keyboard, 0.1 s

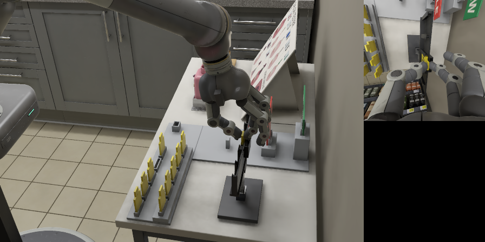R 95 618 838, 24 97 -1, 94 -24 -23, 0, tips 0 -4 172, 30 54 178, 0 20 180, -30 54 178. Base. Camera 835, -3 57 82, 100 6 0

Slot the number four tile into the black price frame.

> z8 thumb 0 -10 2 middle 0 15 2
